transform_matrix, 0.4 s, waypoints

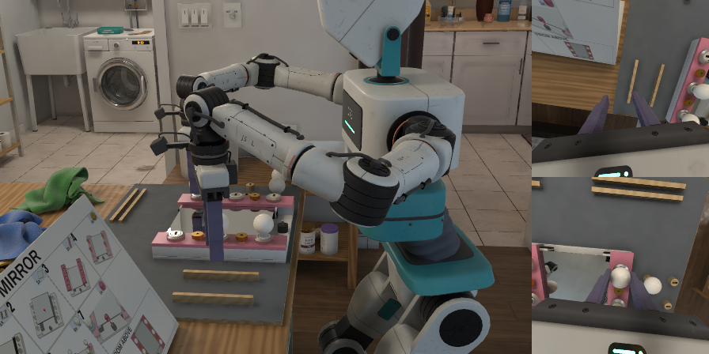R 509 -173 87, 0 0 -100, -24 -97 0, 43. L 460 320 155, 0 0 -100, 13 -99 0, 54. Base. Camera 430 1302 651, -6 -94 -35, -100 8 -2
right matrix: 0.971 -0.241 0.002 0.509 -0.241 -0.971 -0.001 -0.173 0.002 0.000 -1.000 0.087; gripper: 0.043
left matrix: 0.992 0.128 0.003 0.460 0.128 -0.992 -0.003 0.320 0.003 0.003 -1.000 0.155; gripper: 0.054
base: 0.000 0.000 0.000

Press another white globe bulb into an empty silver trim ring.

right matrix: 0.971 -0.241 0.003 0.510 -0.241 -0.971 -0.001 -0.173 0.003 0.001 -1.000 0.086; gripper: 0.057
left matrix: 0.991 0.130 0.004 0.460 0.130 -0.991 -0.003 0.320 0.003 0.004 -1.000 0.155
base: 0.000 0.000 -0.001
